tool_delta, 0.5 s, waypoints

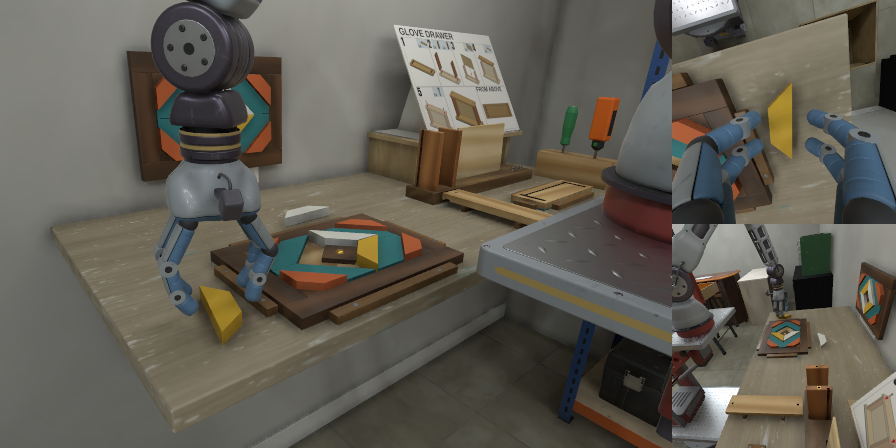R -124 246 448, -1 100 0, -89 -1 -46, 51, tips 18 -33 147, 18 34 147, -18 33 147, -18 -34 147. Camera 287, 1 34 94, 100 -4 0

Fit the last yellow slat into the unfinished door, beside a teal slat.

R498499500500500499488t500504500i500495500m500496500r500505500
